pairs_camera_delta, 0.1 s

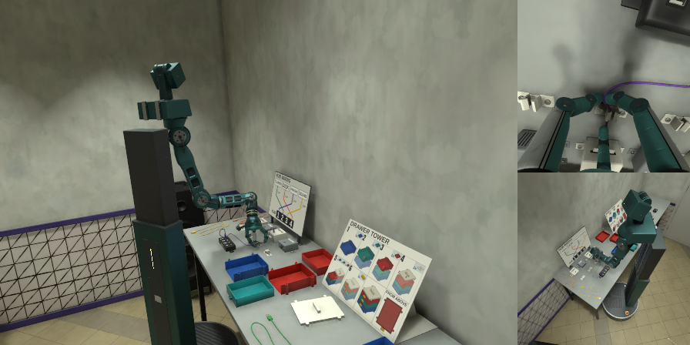R -20 384 1914, 8 96 25, -7 -25 97, 41, tips 0 -11 152, 9 5 153, -56 33 152. Base. Camera 825, -6 -97 -23

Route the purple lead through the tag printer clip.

position x=+3 y=+4 z=-7 rotation rx=-0.6 ry=-4.3 rz=-1.4 grip=+2 thumb thumb_x=+0 thumb_y=-2 thumb_z=+2 index index_x=-1 index_y=-1 index_z=+0 middle middle_x=-1 middle_y=+1 middle_z=+0 | base forward=+0 left=+0 turn_left=+0.0
